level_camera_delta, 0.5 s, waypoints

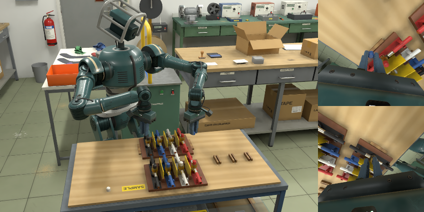R -73 774 1297, -1 100 0, -81 0 59, 12. L 180 813 1371, 0 100 -2, -78 -1 -63, 16. Base. Camera 903, 0 44 90, 100 0 0

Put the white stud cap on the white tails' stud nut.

R436529371500500500517 L377481475500500502493 B500500500
